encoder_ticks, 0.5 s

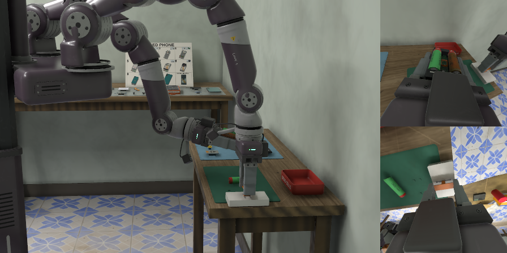R joints 42 56 24 84 -1 16 -13, 360 -461 41, 0 0 -100, -46 -89 0, 47. L joints -50 73 36 55 0 -63 0, 460 -287 101, 63 -75 -19, -76 -65 1, 61. Torso joints 792. Base. Camera -394 -1396 467, 52 83 -22, 85 -53 0
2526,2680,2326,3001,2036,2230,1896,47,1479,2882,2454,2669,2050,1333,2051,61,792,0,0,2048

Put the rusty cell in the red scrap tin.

2527,2665,2325,3011,2038,2238,1890,60,1479,2881,2455,2670,2050,1332,2051,51,792,0,0,2048
